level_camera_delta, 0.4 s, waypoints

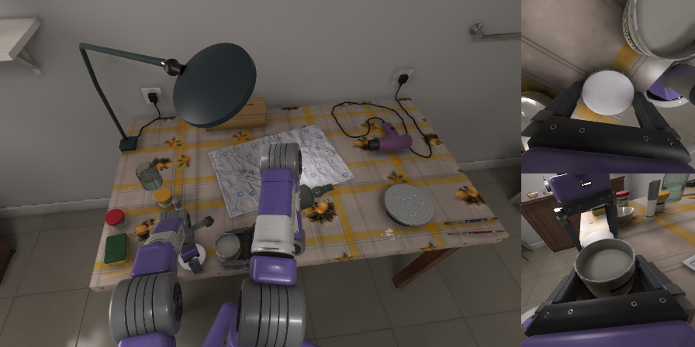R -107 878 362, -94 34 2, 2 0 100, 94. L -223 881 341, 0 100 0, 48 0 -88, 94. Camera 897, 0 79 61, 100 0 0

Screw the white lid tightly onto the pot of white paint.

R498500500500499500476 L500501500500500500483
